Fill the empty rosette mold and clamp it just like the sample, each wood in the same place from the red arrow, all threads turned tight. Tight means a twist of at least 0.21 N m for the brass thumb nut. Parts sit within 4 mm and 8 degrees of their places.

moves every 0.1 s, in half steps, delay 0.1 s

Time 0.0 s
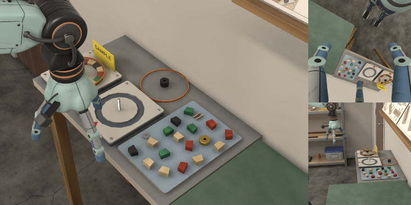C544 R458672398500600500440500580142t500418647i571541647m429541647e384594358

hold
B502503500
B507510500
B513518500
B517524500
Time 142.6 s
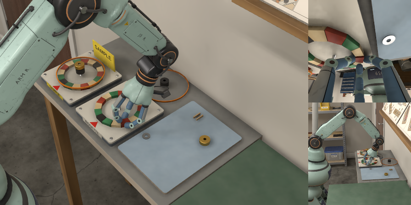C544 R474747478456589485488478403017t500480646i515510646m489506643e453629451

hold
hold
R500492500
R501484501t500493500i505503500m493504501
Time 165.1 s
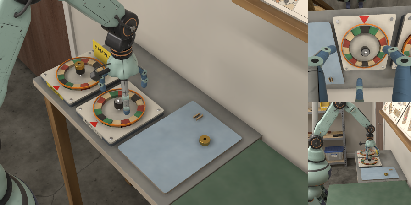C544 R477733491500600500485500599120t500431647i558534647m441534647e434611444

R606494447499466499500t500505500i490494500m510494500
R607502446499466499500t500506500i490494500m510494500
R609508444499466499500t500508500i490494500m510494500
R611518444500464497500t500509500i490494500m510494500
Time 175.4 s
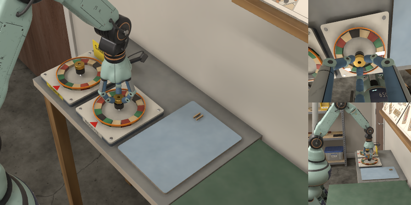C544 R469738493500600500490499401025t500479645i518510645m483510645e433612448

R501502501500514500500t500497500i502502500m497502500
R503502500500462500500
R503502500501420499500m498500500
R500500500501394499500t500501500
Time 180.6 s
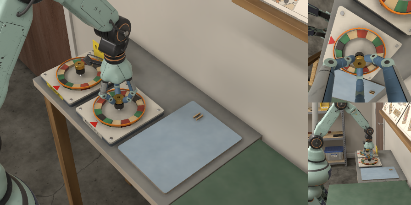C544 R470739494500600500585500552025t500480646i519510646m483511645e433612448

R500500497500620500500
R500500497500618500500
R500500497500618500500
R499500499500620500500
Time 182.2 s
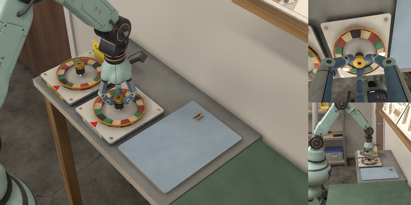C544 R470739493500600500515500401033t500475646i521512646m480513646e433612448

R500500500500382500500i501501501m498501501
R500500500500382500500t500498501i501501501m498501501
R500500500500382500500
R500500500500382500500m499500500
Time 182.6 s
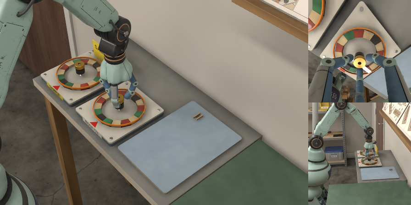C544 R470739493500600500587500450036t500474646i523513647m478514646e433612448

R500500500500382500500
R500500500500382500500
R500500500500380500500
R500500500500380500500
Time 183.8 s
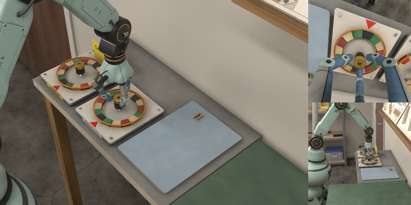C544 R470739493500600500445500583037t500473647i523513647m477514646e433612448

R500500500499382499500
R500500500499382499500
R500500500500382500500
R500500500500386500500t500506500i495497500m504497500
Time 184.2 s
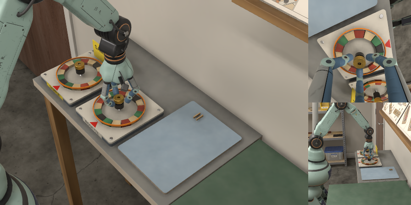C544 R470739493500600500400500509037t500473647i523513647m477514646e433612448

R500500500500406500500
R500500500500432500500
R500500500500462500500t500502499i498499499m502499499
Rt500506497i494497497m506497497
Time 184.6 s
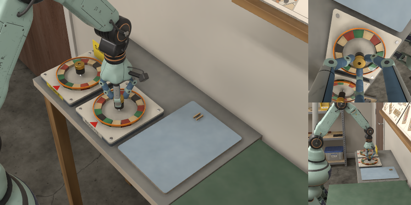C544 R470739493500600499418500443029t500478647i519511647m480511646e433612448

Ri493496497
Rt500507497i492496496m508496497
R500500500500504500500t500509496i491495495m509495496
R500500500500524500500t500510496i490494495m511494495
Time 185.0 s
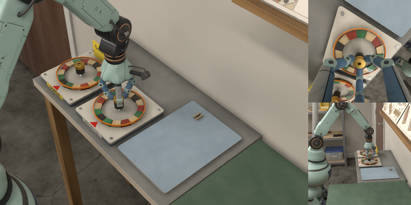C544 R470739493500600499421500439026t500478646i517510646m481511646e433612448

R499498501500552500500i489494495
R500498500500582500500t500510496m511493495
R500500500500606500500i487495494
R500500500500618500500m510492495
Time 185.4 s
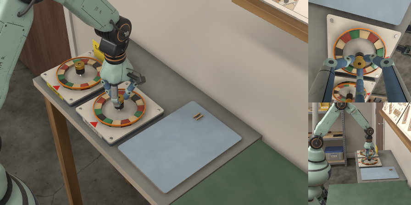C544 R470739493500600499404500471025t500479646i518509646m482511645e433613448

R500498500500618500500
R500498500500618500500
R500500500500618500500
R500500500500618500500
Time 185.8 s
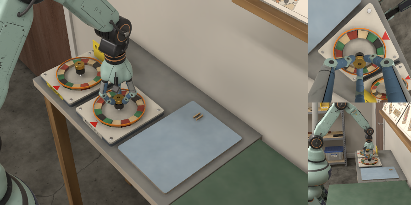C544 R470739493500600500417500556025t500480646i518509646m482511646e433613448

R500498500500618500500
R500498500500620500500
R500500500500618500500
R501500499500618500500
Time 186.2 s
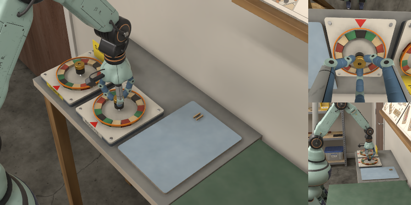C544 R470739493500600500491500600025t500480646i518509646m482511646e433612448

R501500499500620500500
R501500499500618500500i487495494m510491494
R501500499500618500500
R501500499500618500500
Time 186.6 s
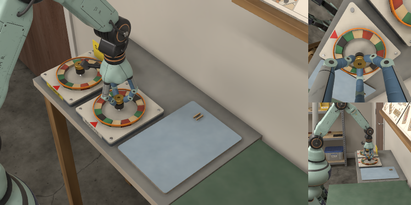C544 R470739494500600500572500569025t500480646i518509646m482511645e433612448

R501498499500618500500
R501498499500618500500
R500500497500618500500
R500500497500618500500i486496494
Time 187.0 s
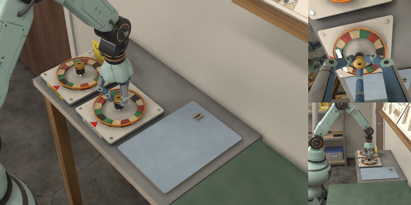C544 R470739494500600500599500487025t500479646i518509646m482511645e433613448

R500500497500620500500
R500500497500618500500
R500500497500618500500
R499500499500620500500
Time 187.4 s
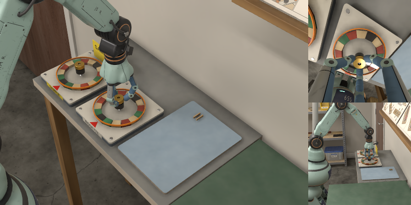C544 R470739494500600500553500415025t500479646i517509646m482511645e433613448

R499500499500614500500t500507497i490497496m507493496
R499498499500594500500t500502499i497499499m503498499
R499498499500564500500t500499500i501500500m499501500
R499500499500512500500t500497500i503502500m498502500
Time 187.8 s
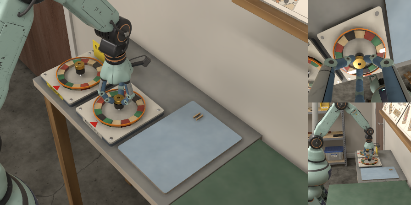C544 R470739494500600500474500403026t500479646i517510646m481511646e433613448

R499500499500462500500t500497500i503502500m497502500
R500500500500420500500i502502500
R500500500500392500500t500499500m499500500
R500500500500382500500t500499500i501501500m499500500
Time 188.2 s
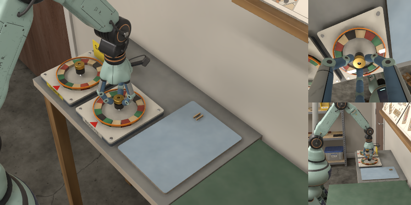C544 R470739493500600500494500400033t500475646i521511646m479513646e433613448

R500500500500382500500t500498500i502502500
R500500500500382500500m499501500
R500500500500380500500m499501501
R500500500500382500500m499501501
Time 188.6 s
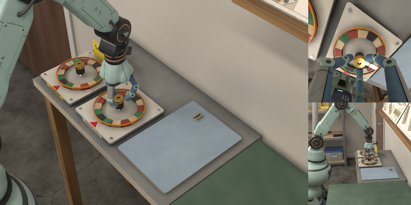C544 R470739493500600500573500432036t500474646i522513646m478513646e433613448

R500500500500382500500
R500500500500380500500
R500500500500380500500
R500500500500382500500
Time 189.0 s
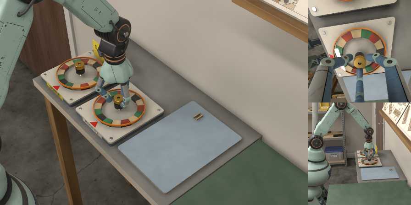C544 R470739493500600500599500515038t500473646i523513646m477514647e433612448

R500500500500382500500
R500500500500380500500
R500500500500380500500
R500500500499382499500
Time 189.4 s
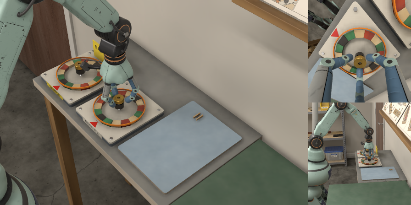C544 R470739493500600500550500586038t500473646i523513646m477514647e433612448

R500500500499382499500
R500500500500382500500
R500500500500382500500
R500500500500382500500
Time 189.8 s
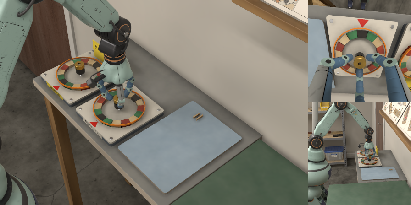C544 R470739493500600500464500593038t500473646i523513646m477514647e433612448

R500500500500380500500
R500500500500382500500
R500500500500382500500
R500500500500382500500
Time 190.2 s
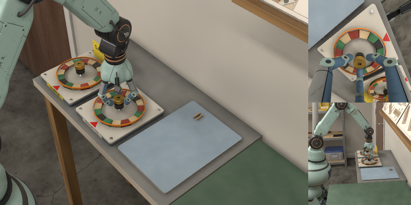C544 R470739493500600500405500531038t500473646i523513646m477514647e433613448

R500500500500386500500t500505500i497498500m504497500
R500500500500406500500
R500500500501432499500t500505500i497498501m504497500
R500500500501464499500t500500501i497498501m503498500
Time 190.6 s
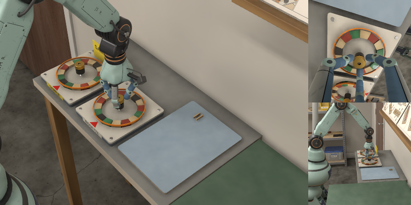C544 R470739493500600500412499452032t500477647i521512646m479512647e433613448

Rt500503499i497499499m504498498
Rt500506497i494497496m508496496
R500500500500500500500t500505497i496498497m506498497
Rt500507498i495497498m508497497
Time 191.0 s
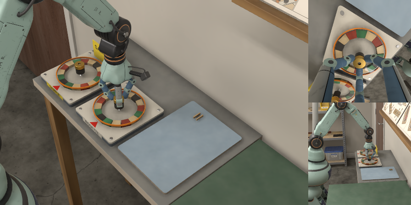C544 R470739493500600500421500439027t500478646i518510645m481510646e433612448

R500498500500504500500t500508498i493496498m510495497
R500498500500524500500t500508497i492495497m510495496
R499500499500552500500t500508497
R500500497500582500500
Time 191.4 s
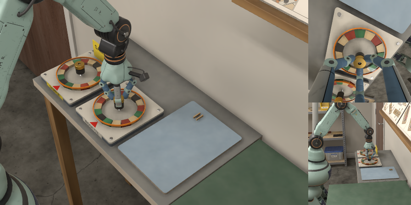C544 R470739494500600500414500449026t500479646i518510646m482511646e433613448

R500500497499606501500m509494496
R500500497499618501500t500509496i490495496m511493495
R499500499500618500500t500510496i489495495m512493494
R499500499500618500500m513492494
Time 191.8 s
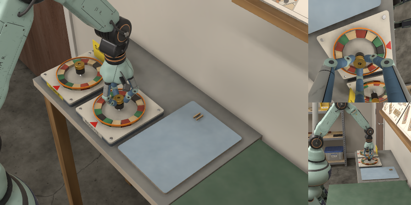C544 R470739494500600500403500525025t500479646i518510646m482511646e433613448

R499500499500620500500t500510496
R500500500500620500500
R500500500500618500500
R499500499500618500500
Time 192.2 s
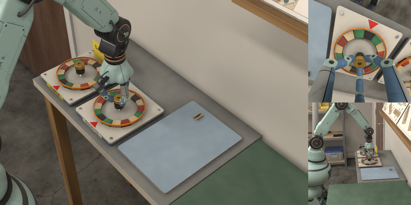C544 R470740494500600500459500591025t500479646i518510646m482510646e433613448

R499500499501620501500i490495495m511493494
R500500500501620501500
R500500500500620500500
R500500500500618500500
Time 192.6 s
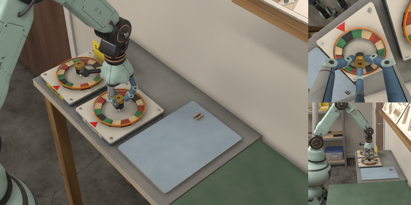C544 R470740493500600500546500589025t500480646i518510646m483511646e433613448

R500500500500618500500
R500500500500618500500t500510496i489494495m512492494
R500500500500618500500
R500498500501618501500i488494494
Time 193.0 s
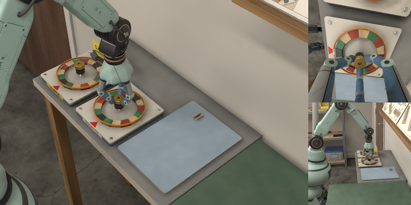C544 R470740493500600499598500521025t500479646i518510646m483511646e433613448

R500500500501618501500m512492494
R500500500500620500500
R500498500500618500500i488494495
R500500500500618500500
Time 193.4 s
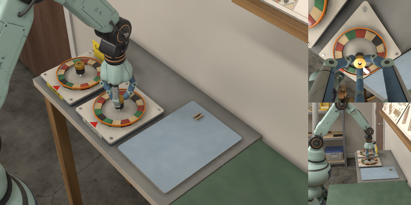C544 R470740493500600500577500437025t500479646i518510646m483510646e433613448

R501500499500618500500
R501500499500618500500
R501500499500614500500t500508497i491496497m509494496
R500500500500594500500t500503499i497499499m503498499
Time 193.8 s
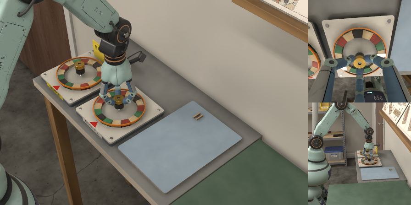C544 R470740494500600500500500400025t500479647i518510646m483510646e433613448

R500500500500564500500t500499500i501501500m499501500
R501500499500512500500t500497500i503502500m498502500
R501500499499462499500t500496500i504502500m497502500
R500500500499422499500
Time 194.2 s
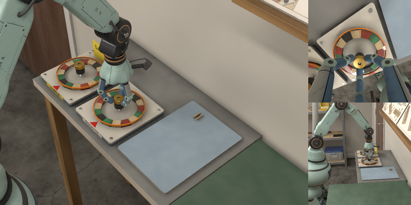C544 R470740493500600500471500404030t500476647i520511646m480511647e433613448

R500500500500398500500i501501500
R500500500500386500500t500499500i501501500m498501500
R500500500500384500500
R500500500500384500500t500499500
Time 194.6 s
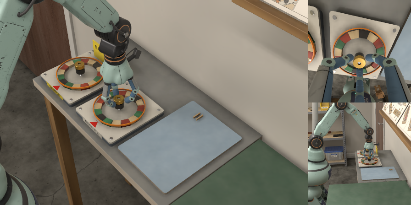C544 R470740493500600500545500411035t500474647i522512646m478513647e433613448

R500500500500384500500
R500500500500386500500m499500500
R500500500500386500500
R500500500500384500500
